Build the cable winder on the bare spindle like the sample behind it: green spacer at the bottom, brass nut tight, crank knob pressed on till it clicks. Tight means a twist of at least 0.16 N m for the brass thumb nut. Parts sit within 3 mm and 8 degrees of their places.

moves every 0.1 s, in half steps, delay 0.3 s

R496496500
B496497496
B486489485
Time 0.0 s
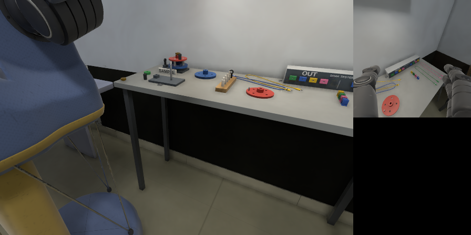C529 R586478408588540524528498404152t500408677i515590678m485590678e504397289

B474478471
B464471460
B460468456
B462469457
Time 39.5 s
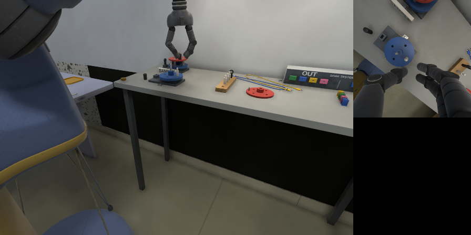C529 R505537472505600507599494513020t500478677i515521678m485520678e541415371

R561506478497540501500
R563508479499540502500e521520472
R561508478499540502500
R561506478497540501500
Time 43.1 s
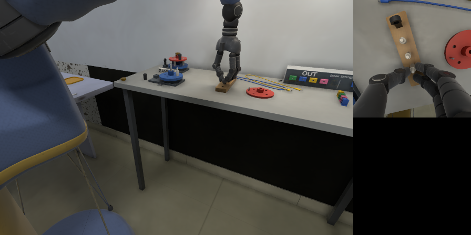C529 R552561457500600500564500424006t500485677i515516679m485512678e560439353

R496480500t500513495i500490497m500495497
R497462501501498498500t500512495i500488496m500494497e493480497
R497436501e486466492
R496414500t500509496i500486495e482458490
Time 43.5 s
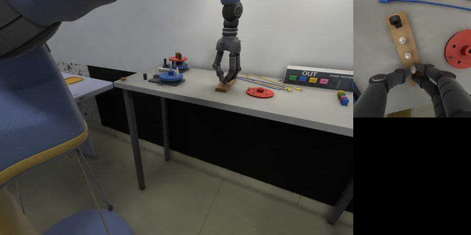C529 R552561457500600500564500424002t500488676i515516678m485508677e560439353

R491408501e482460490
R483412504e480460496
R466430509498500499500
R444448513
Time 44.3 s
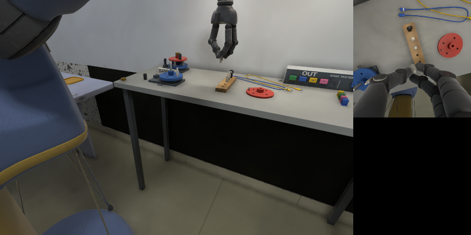C529 R541534459502600500565499424000t500489676i515516679m485504675e552423353

R390498525499500497500e454456557
R390498523499500497500e452456558
R388496524499500497500e459474561
R390496523499500497500e465490561
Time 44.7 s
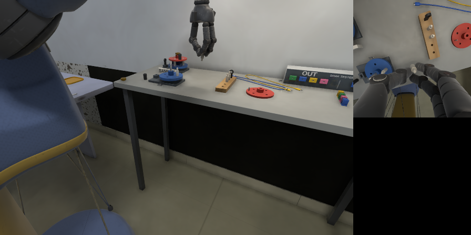C529 R519533464504600498565496424000t500489676i515516679m485504675e545417364

R395498523499500497500e465494563
R399502523499500497500e467496564
R419516518e473504558
R443530513
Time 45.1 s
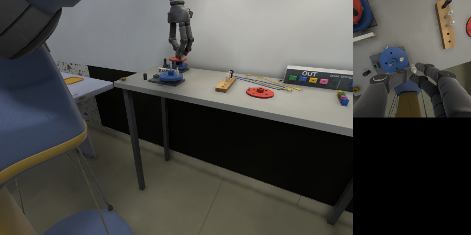C529 R499533469507600498565493424000t500489676i515516679m485504675e538412374

R470548505
R488558502
R498564499500500500500
R498560499
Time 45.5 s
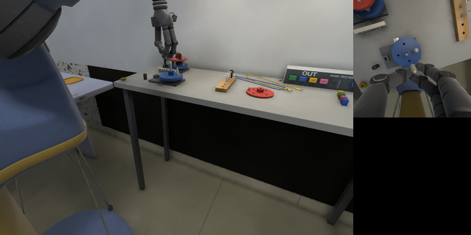C529 R484538472509600497565492424000t500489676i515516679m485504675e531412387

R496538500
Rt500508497i500485494
hold
hold
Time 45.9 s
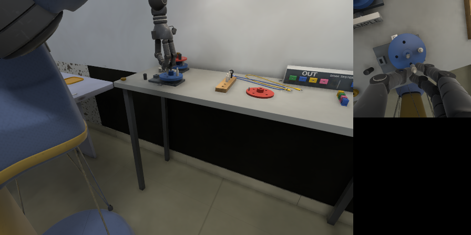C529 R484552472508600497565492424000t500489676i515516679m485504675e534421393

R497502501
R497508501499500497500
R496510500
R496508500
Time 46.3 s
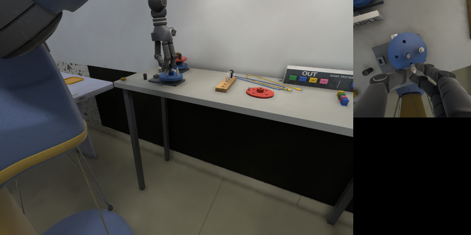C529 R484552472508600497565492424000t500489676i515516679m485504675e534421393

R496508498
R498508499
R498506499
hold
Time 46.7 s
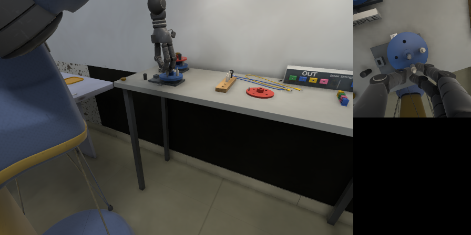C529 R484554473509599496565491424000t500489676i515516679m485504675e534422395

hold
hold
R497502501t500504498i500492497m500499500
R497506501t500500499i500499500m500499500e501504503
R497506501t500498500i500501500m500502500e499502502
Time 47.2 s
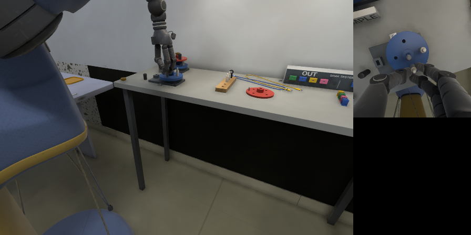C529 R484555472509599496565491424000t500489676i515516679m485504675e534423395

Rt500498500i500503500m500504500
R496498498t500497500i500504499m500505500
Rt500493500i500506499m500510501
Rt500493500i500504499m500510502
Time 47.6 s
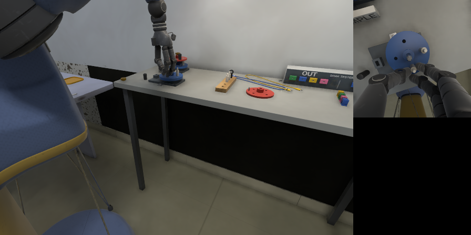C529 R484557473509599497565491424002t500486676i515518679m485505675e534423396

Rt500495500i500500499m500509502
Ri500498500m500506502
hold
R497486501t500499500m500504501
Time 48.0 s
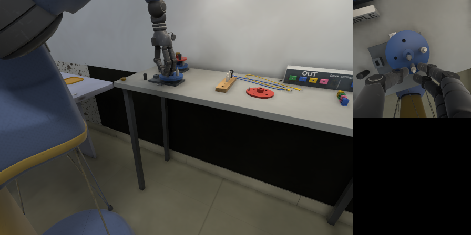C529 R484557472509599497565491424017t500480676i515522678m485515676e534423396

R497466501
R498440499
R500422500
R511420500500502500500
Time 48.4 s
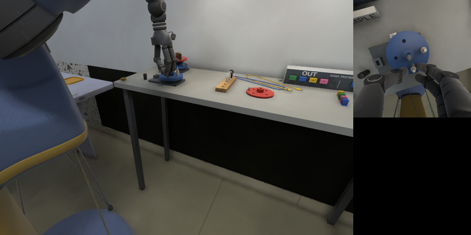C529 R484554473509599497565491424019t500479676i515520678m485520678e533421395

R529436497500508500500
R554460495501512503500e519488454
R579486492501516503500e532504450
R593502489501520503500e541518450
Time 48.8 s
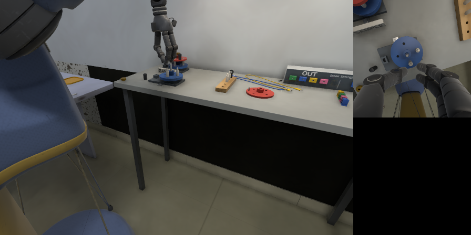C529 R486540472509600497564492423020t500478676i515520678m485520678e532415389

R600508490503522503500e543526451
R601508488504522502500
R601508488502522501500
R601508488502522501500
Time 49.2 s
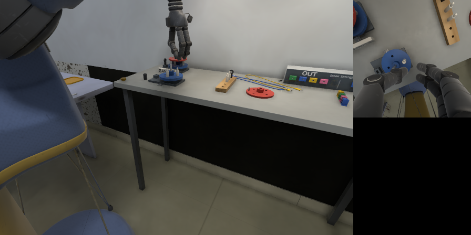C529 R503538471506600497554494416020t500478676i515520678m485520678e538415379

R602508491501522503500
R602508489503522503500
R602508489504522502500e526526465
R601510488502522501500e521522472
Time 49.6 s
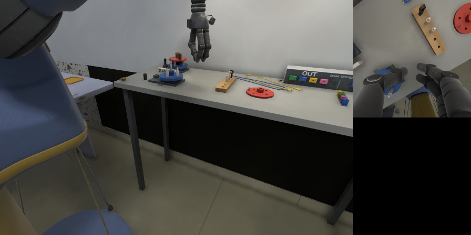C529 R525540468503600498540497408020t500478676i515520678m485520678e546420369

R595510490502520501500
R575522492502516501500
R544538494503510499500
R517538496501504498500
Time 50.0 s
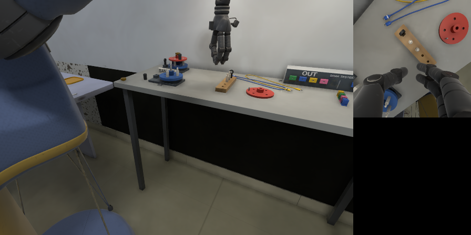C529 R547542466500600499525499403020t500478676i515520678m485520678e551425361

R503518499
hold
hold
hold
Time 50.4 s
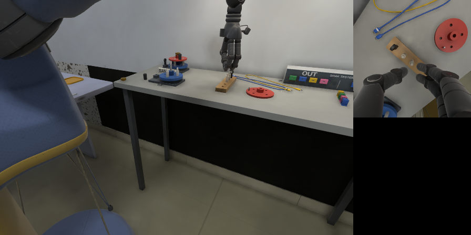C529 R556549465499600500519500402020t500478676i515520678m485520678e555431359

R495516502
R494536504
R495546502
R497542501
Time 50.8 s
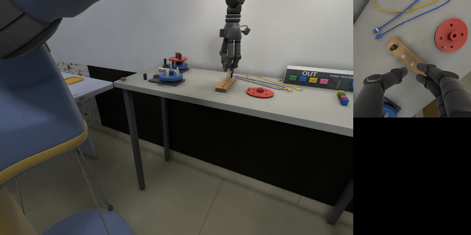C529 R556549465500600500519500402020t500478676i515520678m485520678e555431359

R496532498e506516507
R496520498e504512506
R496508500
hold
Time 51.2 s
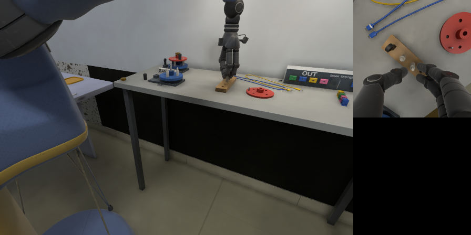C529 R555559466500600500519500402020t500478676i515520678m485520678e557436361

hold
hold
Rt500505500i500495500m500495500
R500498500
Ri500495500
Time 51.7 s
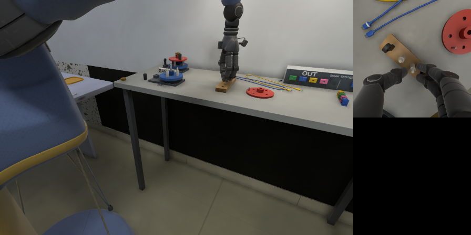C529 R555561466500600500519500402020t500478676i515520678m485520678e557437362

R497496501500502500500t500505500i500495500m500495500
Rt500504500i500495500m500495500
Rt500499500i500499500m500495500
R498498499t500499500m500495500
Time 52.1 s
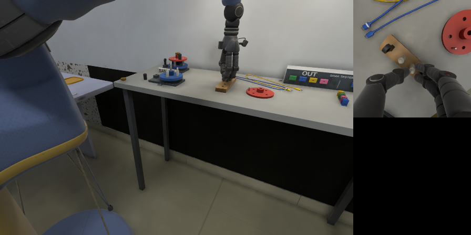C529 R556561466500600500518500402009t500483676i515515678m485515678e557437362

Ri500500499m500495500
Rt500503499i500497499m500499499
R497494501t500507497i500494498m500497498
R497480501t500511496i500491497m500495497
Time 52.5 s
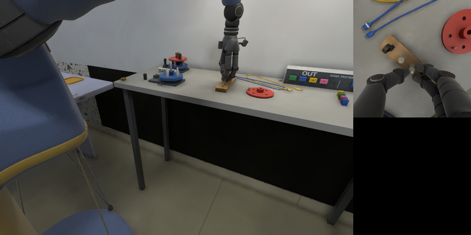C529 R556561466500600500518500402007t500483677i515514678m485510678e557437362

R496462500t500511495i500490496m500494497
R496434500i500489496
R497414501t500508497
R493406501i500488496m500499500e479454493
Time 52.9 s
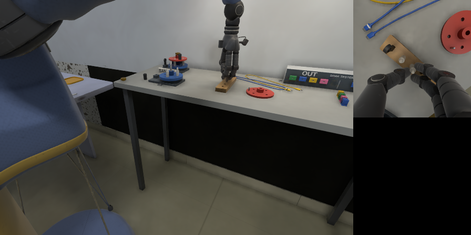C529 R556559466500600500518500402001t500487676i515514678m485506676e557437362

R485414505498504499500
R466430509498512499500
R447450517498518499500
R426470521496526498500
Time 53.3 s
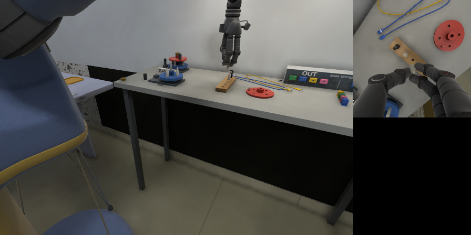C529 R555542466500600500518500402000t500487675i515514679m485503675e554429359

R410484527496532500500e480490543
R399494529496536500500e465472552
R397496528496538500500t500508497i500487495m500499500e464474554
R394496529496538498500e475490555
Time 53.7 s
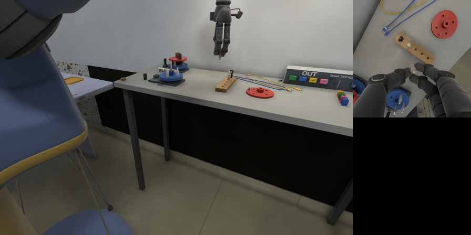C529 R540533470500600498499498400000t500487675i515514679m485503675e549423364

R399498529496538500500e483508556
R398498531497536501500e470492557
R398498531497536501500e457480556
R397494528496538500500e461488557
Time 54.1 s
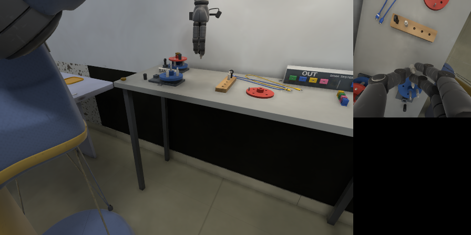C529 R522533475501600496475496403000t500487676i515514679m485503675e543418373

R397496528496538500500e471506557
R399500529497536501500e478514558
R406504528497534501500
R423514522498528499500
